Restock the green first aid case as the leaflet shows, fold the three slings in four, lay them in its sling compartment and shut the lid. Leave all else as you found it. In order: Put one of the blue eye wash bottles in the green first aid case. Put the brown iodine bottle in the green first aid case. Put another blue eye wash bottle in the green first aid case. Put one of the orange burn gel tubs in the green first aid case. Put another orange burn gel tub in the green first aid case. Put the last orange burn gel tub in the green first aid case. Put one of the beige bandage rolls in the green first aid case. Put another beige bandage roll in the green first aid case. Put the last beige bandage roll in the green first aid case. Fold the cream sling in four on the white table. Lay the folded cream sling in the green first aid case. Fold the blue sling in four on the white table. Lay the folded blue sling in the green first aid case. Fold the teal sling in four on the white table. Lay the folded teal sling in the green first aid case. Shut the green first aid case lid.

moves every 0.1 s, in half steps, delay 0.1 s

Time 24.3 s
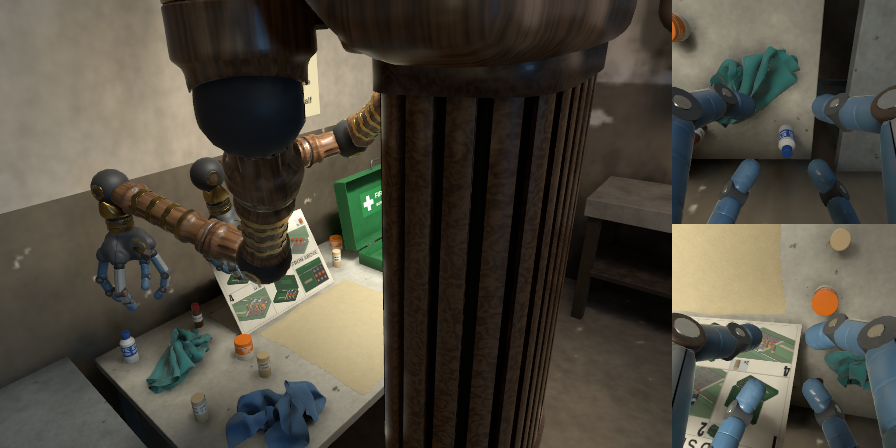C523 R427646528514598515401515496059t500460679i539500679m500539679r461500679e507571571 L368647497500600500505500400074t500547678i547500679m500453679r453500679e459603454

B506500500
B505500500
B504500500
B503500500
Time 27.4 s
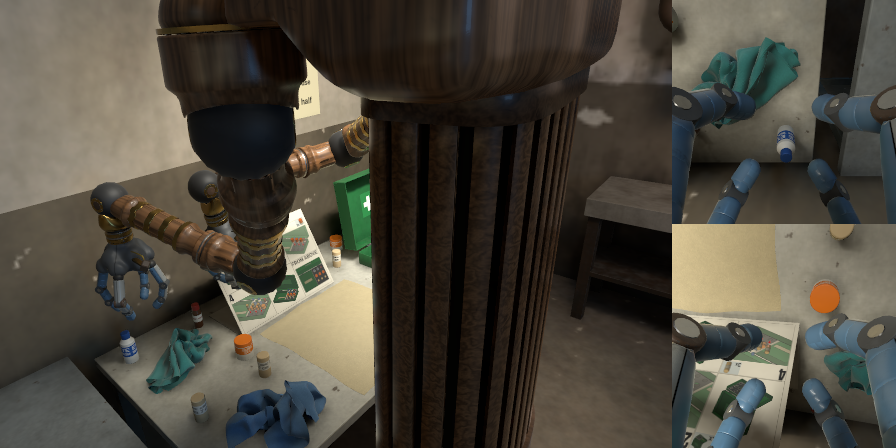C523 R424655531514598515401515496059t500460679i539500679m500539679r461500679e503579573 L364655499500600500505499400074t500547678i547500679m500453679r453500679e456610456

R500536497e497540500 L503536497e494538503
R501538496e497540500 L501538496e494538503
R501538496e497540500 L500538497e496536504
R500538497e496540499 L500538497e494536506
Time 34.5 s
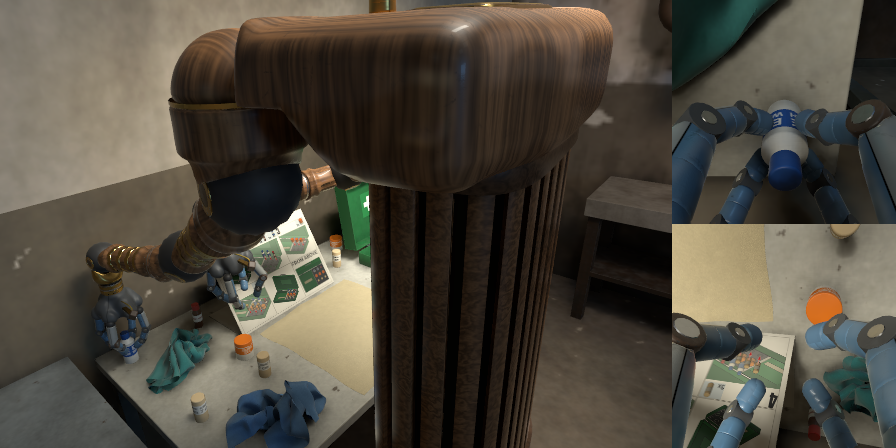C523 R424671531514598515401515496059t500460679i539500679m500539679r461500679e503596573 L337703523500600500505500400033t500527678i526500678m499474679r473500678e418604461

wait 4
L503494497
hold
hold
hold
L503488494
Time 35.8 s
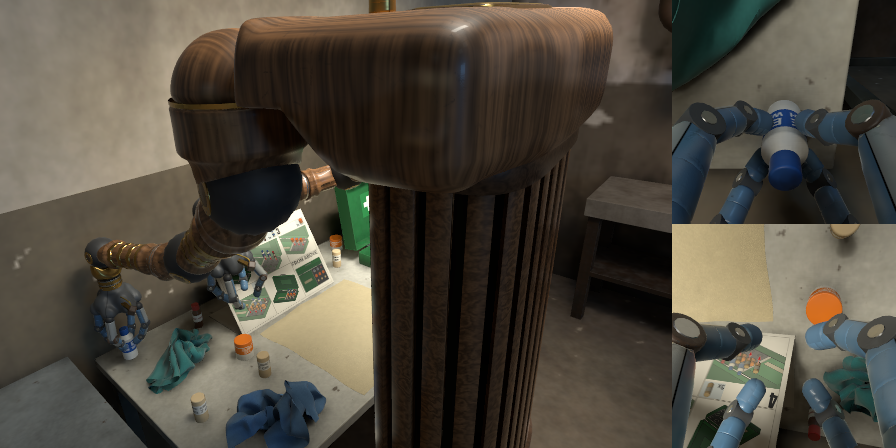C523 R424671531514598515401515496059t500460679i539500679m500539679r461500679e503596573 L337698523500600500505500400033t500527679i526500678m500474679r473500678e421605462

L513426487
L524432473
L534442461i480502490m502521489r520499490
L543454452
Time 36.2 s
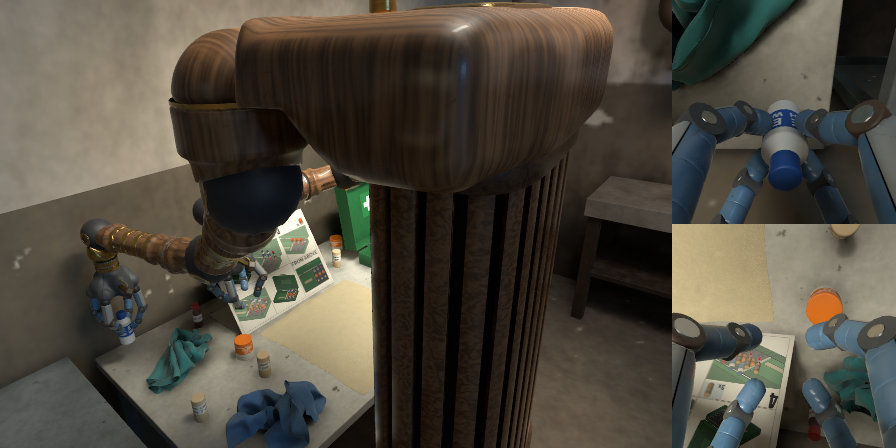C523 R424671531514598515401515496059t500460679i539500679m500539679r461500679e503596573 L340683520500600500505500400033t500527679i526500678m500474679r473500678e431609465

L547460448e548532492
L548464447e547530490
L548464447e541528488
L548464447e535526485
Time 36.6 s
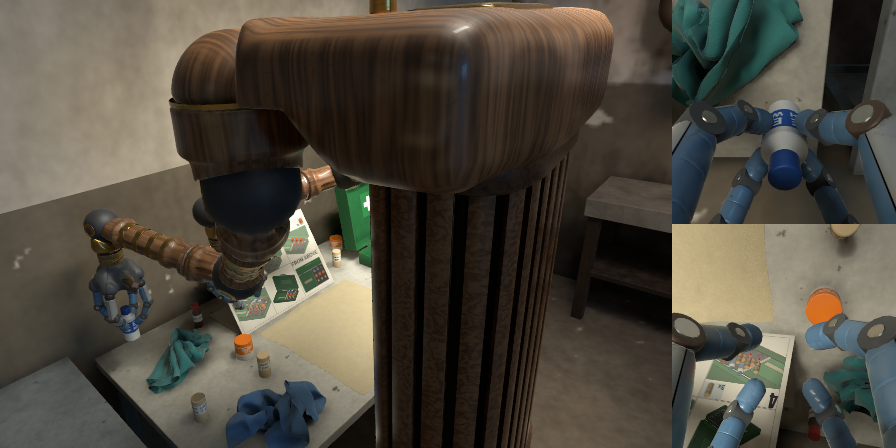C523 R424671531514598515401515496059t500460679i539500679m500539679r461500679e503596573 L349675511499600501505501400033t500527679i527500679m500474679r473500678e444618463

L547462448e531524483
L548462449e528522483
L548464449e534512492
L543468452e540498509
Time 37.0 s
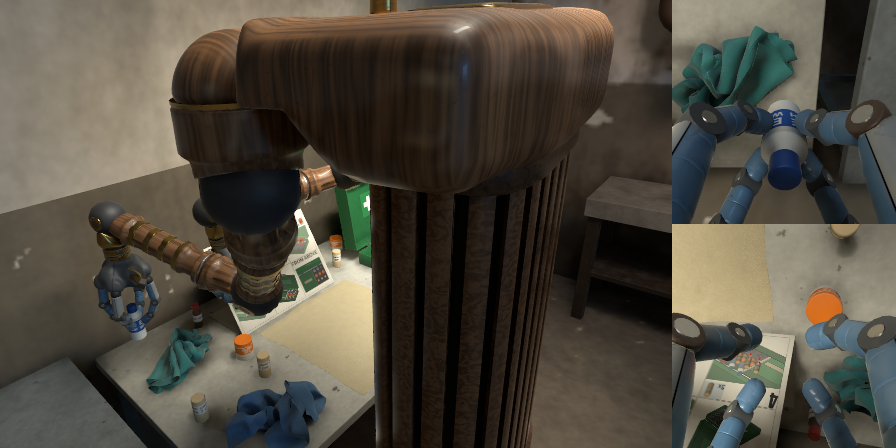C523 R424671531514598515401515496059t500460679i539500679m500539679r461500679e503596573 L361665499499600501505501400033t500527679i527500679m501474679r473500678e454626458

L537472461e535492516
L527480470e523490514
L516486482e513488516
L507494490i479500489m500521489r519500490e504490513
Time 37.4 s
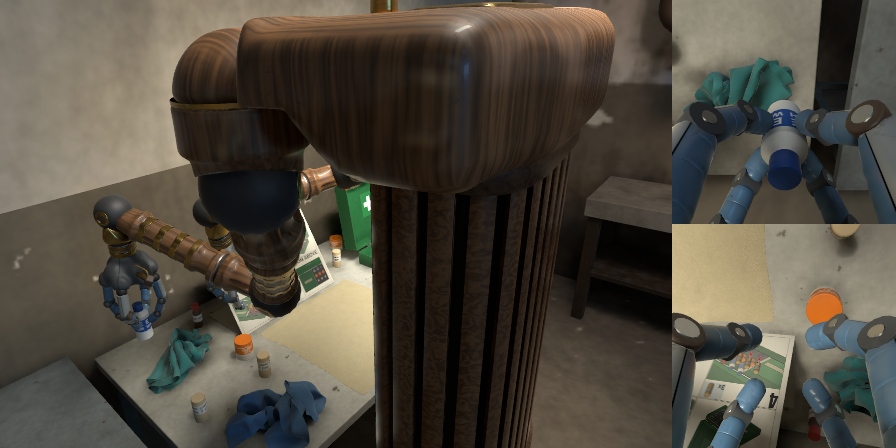C523 R424671531514598515401515496059t500460679i539500679m500539679r461500679e503596573 L369660491499600501505501400033t500527679i527500679m501474679r473500678e462626459

hold
hold
hold
hold
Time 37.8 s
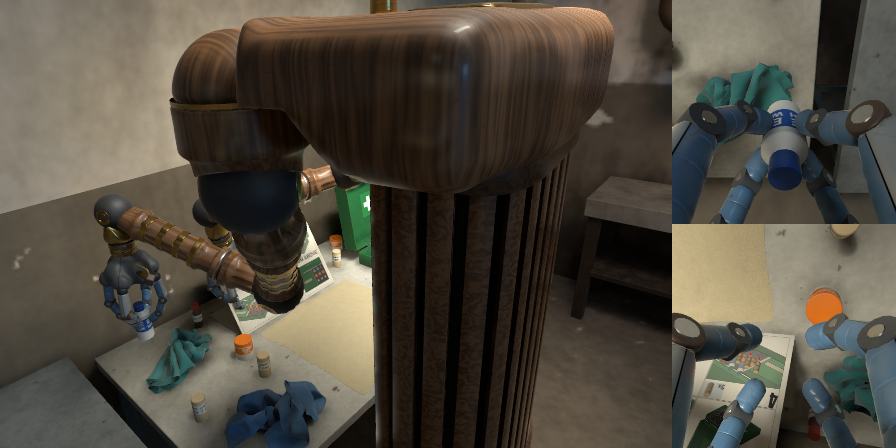C523 R424671531514598515401515496059t500460679i539500679m500539679r461500679e503596573 L370659490500600500505500400033t500527679i527500679m500474679r473500678e464625461

hold
L500500497
L499500499
hold
hold
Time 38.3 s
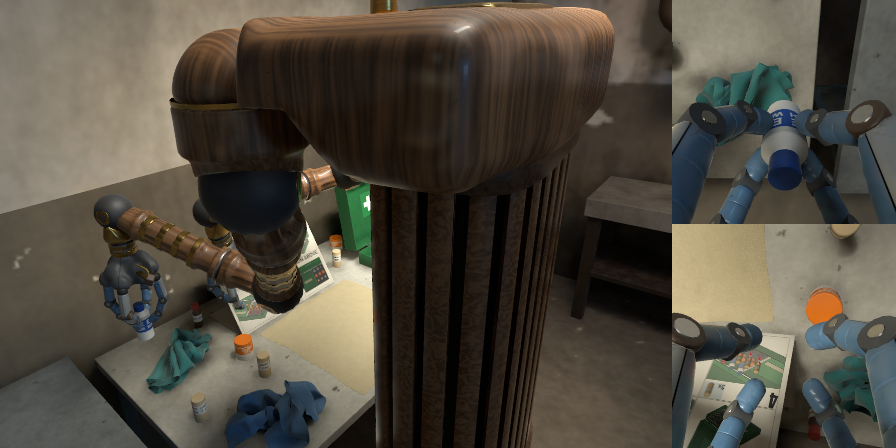C523 R424671531514598515401515496059t500460679i539500679m500539679r461500679e503596573 L370659490500600500505500400033t500527679i527500679m500474679r473500678e463625461

hold
R493500499t500504500i496500500m500496500r504500500
R483502500
R470504501t500502500i499500500m500499500r501500500
R456506504t500505498i492500497m500492497r508500497
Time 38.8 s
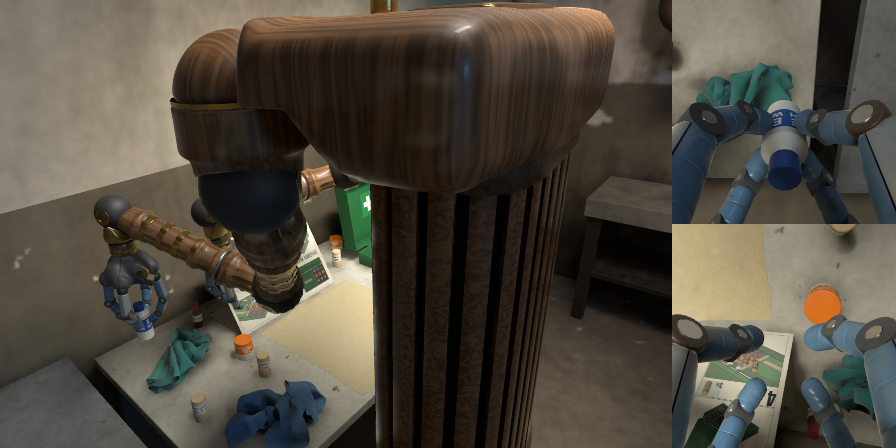C523 R422672531514598515401515496054t500463679i537500679m500537679r463500679e502596572 L370659490500600500505500400033t500527679i527500679m500474679r473500678e463625461

R443510508t500502500i499500500m500499500r501500500
R436512509t500504499i493500498m500493498r507500498
R436510509t500508497i488500495m500488495r512500495e448488478
R436510509t500499501i502500501m500502501r498500501e449484477
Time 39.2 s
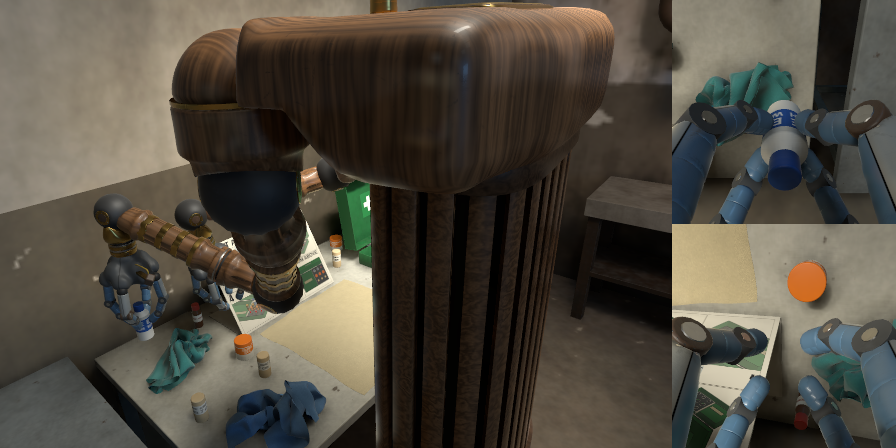C523 R412674533515598515401516496047t500466678i533500678m500533678r467500678e493595568 L370659490500600500505500400033t500527679i527500679m500474679r473500678e463625461

R438510517e451486476 L501498496
R440510522
R443510531
R447508538
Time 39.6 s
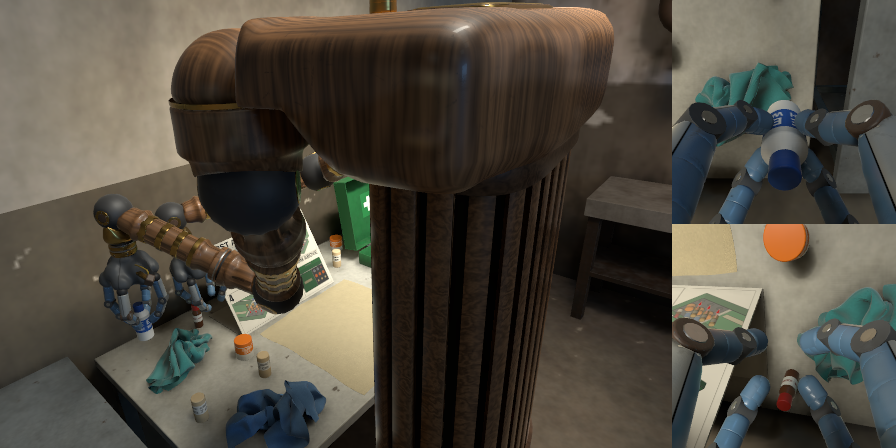C523 R398677536515598515401516496047t500467678i533500678m500533678r467500678e482592563 L370659490500600500505500400033t500527679i527500679m500474679r473500678e463625460

R449508542
R450508544
R453508544e459482473
R454508542e456480470
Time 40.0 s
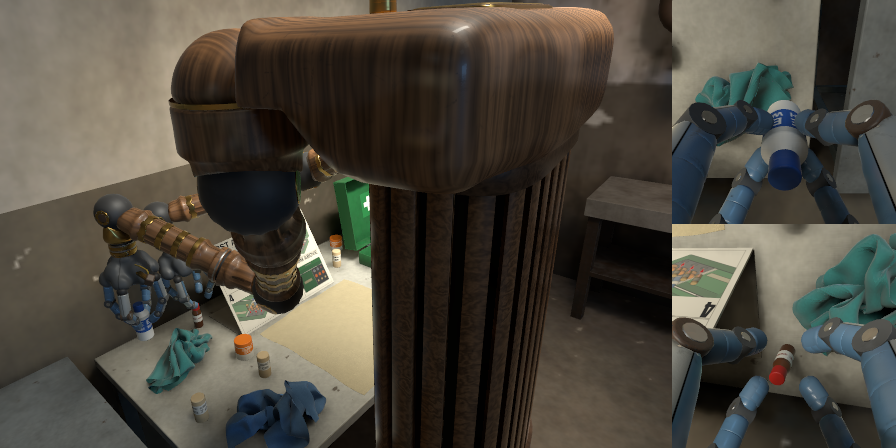C523 R384679546515598515401516496049t500466679i535500679m500535679r465500679e474590557 L370659490500600500505500400033t500527679i527500679m500474679r473500678e463625460

R456506538
R463504531
R476502521
R487500513
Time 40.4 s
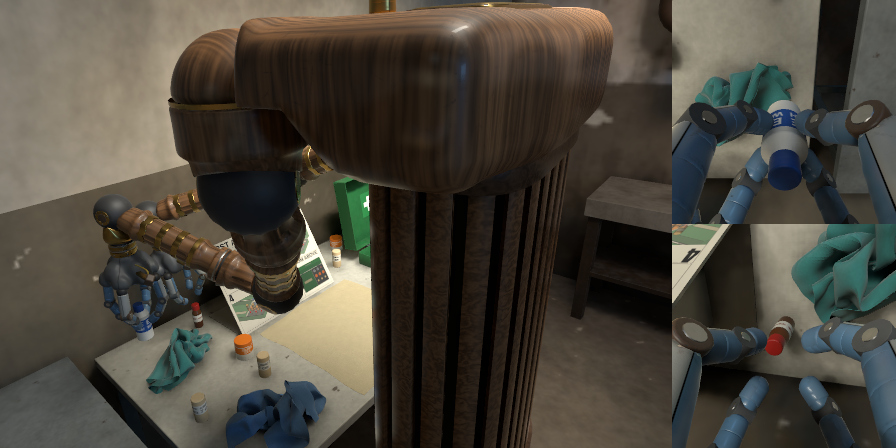C523 R374681555515598515401516496049t500466679i535500679m500535679r465500679e465586550 L370659490500600500505500400033t500527679i527500679m500474679r473500678e464625460

R496500507
hold
hold
hold
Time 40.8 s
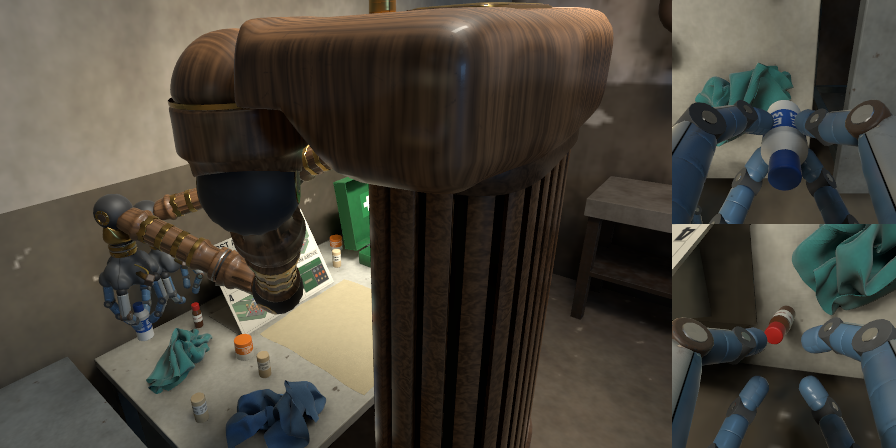C523 R372682557514598515401515496049t500466679i535500679m500535679r465500679e463586549 L370659490500600500505500400033t500527679i527500679m500474679r473500678e464625460

R503502497t500505500i496500500m500496500r504500500
R506510500
R507522504t500501500i499500500m500499500r502500500
R510532507t500505498i492500497m500492497r508500497
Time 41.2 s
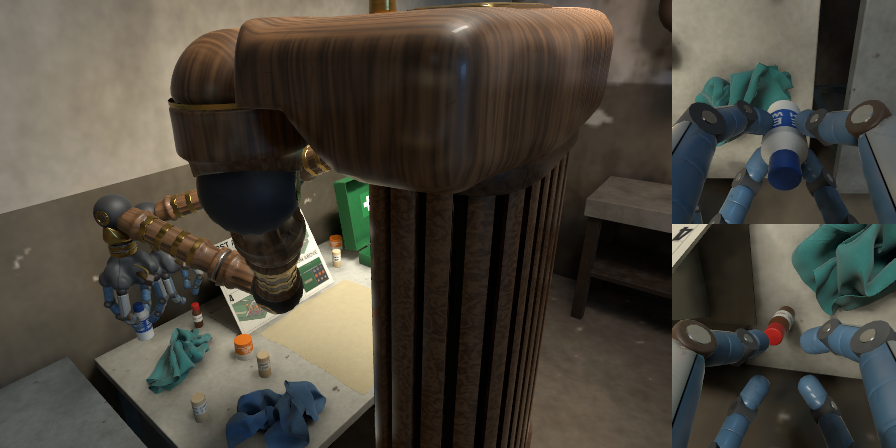C523 R372683557514598515401515496043t500469679i532500679m500532679r468500679e463587548 L370659490500600500505500400033t500527679i527500679m500474679r473500678e464625460

R514540509t500501500i498500500m500498500r502500500
R514544509t500504498i495500498m500495498r505500498
R514542509t500507497i491500496m500491496r509500496
R511534509t500498501i501500501m500501501r498500501
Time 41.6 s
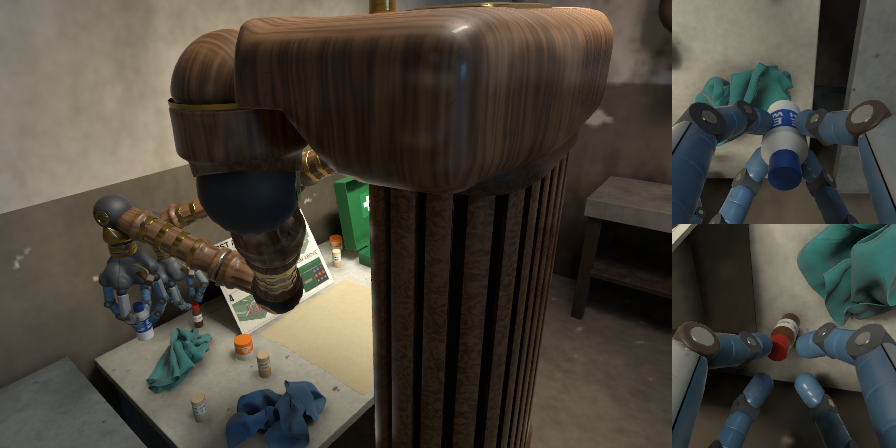C523 R374692560514598515401515496037t500472678i528500678m500528678r472500678e464591546 L370659490500600500505500400033t500527679i527500679m500474679r473500678e464625460

R508522506t500496502 Lt500485492m500520490r519501490
R506512500
R504504499
hold
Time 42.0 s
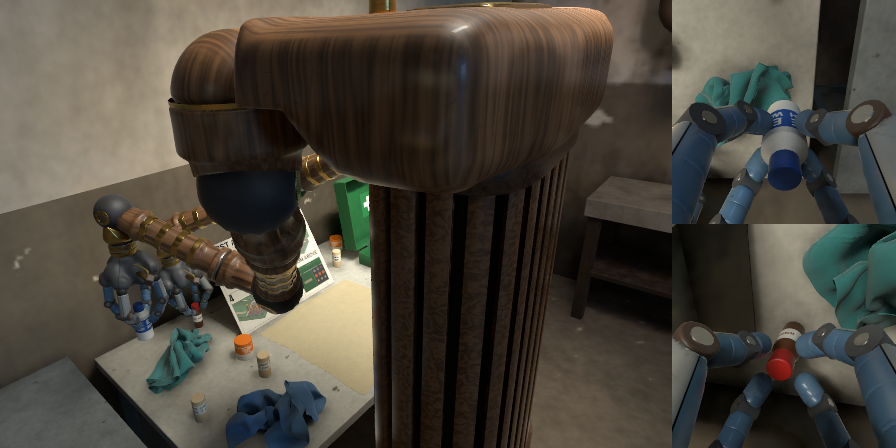C523 R375698561514598515401515496037t500471678i528500678m500528678r472500678e464593544 L370659490500600500505500400033t500527679i526500679m500474679r473500678e464625460

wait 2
Rm500501500
R504498499
R504496499
hold
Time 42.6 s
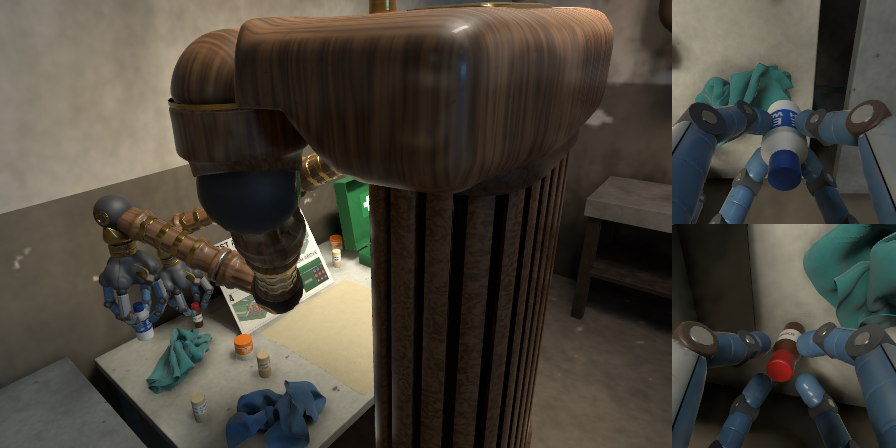C523 R376699561514598515401515496039t500470679i529500679m500529679r470500679e464594544 L370659490500600500505500400033t500527678i526500679m500474679r473500678e464625460

hold
hold
Rt500505500i496500500m500496500r504500500
hold
Rt500505500i495500500m500496500r505500500
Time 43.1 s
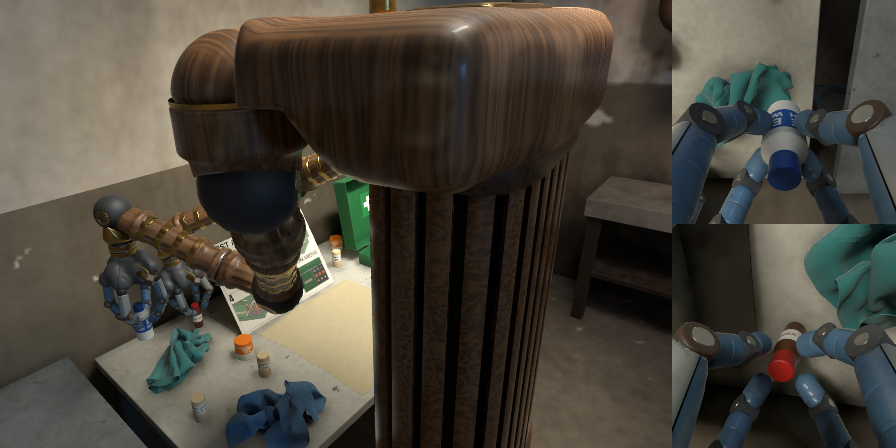C523 R376698562514598515401515496039t500471679i529500679m500529679r471500679e464593545 L370659490500600500505500400033t500527678i526500679m500474679r473500678e463625460

Rt500505500i495500500m500495500r505500500
Rt500505500i495500500m500495500r505500500
Rt500505500i495500500m500495500r505500500
Rt500505500i495500500m500495500r505500500
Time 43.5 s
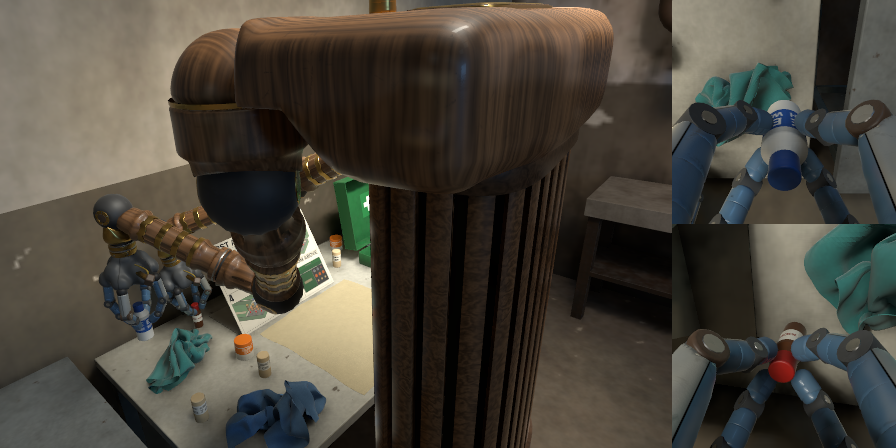C523 R376698562514598515401515496024t500479679i522500679m500523679r477500679e464593545 L370659490500600500505500400033t500527678i526500679m500474679r473500678e463625460

Rt500505500i495500500m500495500r505500500
Rt500502498i497500498m500497498r503500498
Rt500506495i490500494m500490494r510500494
Rt500511493i484500490m500484490r516500490
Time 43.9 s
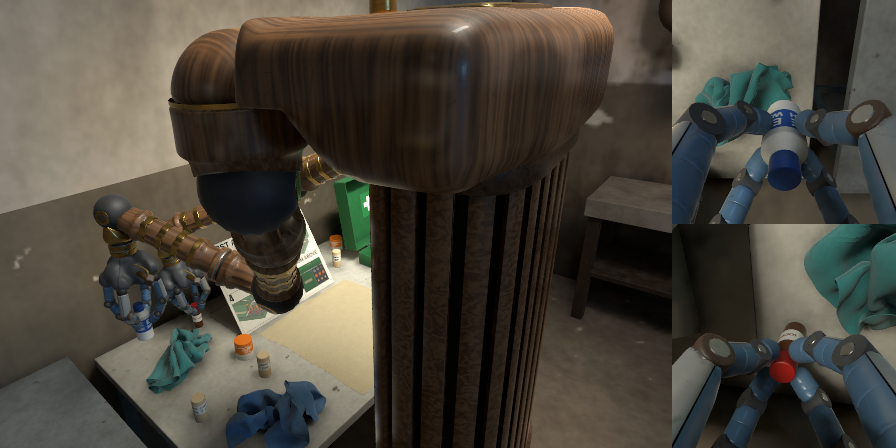C523 R376698562514598515401515496021t500481679i520500679m500521679r480500679e464593545 L370659490500600500505500400033t500527678i526500679m500474679r473500678e463625460

Rt500512494i483500490m500482490r517500490
Rr516500491
Rm500483491
hold
hold
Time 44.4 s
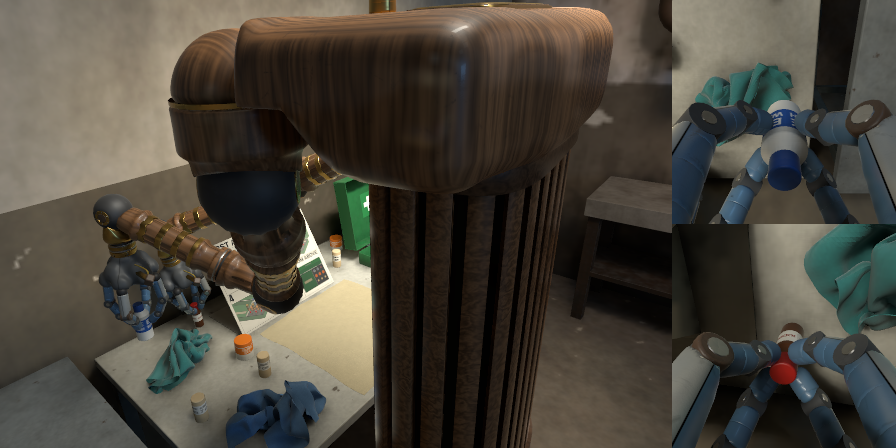C523 R376699561514598515401515496018t500482678i519500678m500520678r481500678e464593545 L370659490500600500505500400033t500527678i526500679m500474679r473500678e463625460

R501488496
R497478491e490484499
R493460487
R489442483
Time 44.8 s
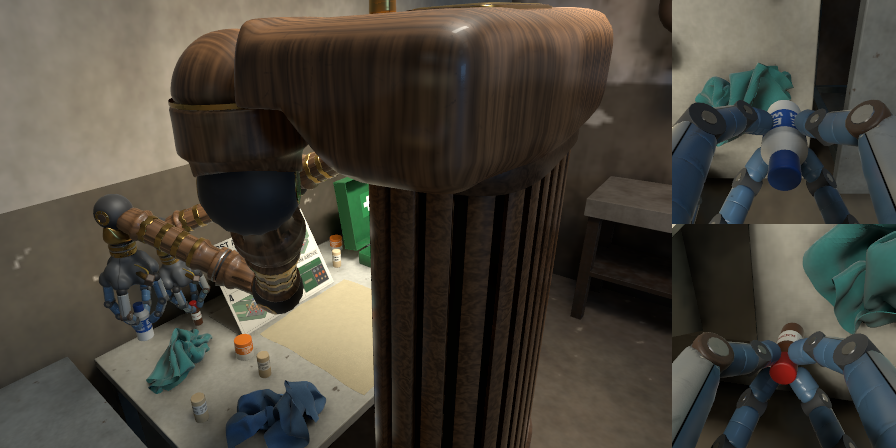C523 R375696561514598516401515496018t500482678i519500678m500520678r481500678e464592546 L370659490500600500505500400033t500527678i526500679m500474679r473500678e463625460

R492428477
R499422470
R514422466
R530430462e522480534
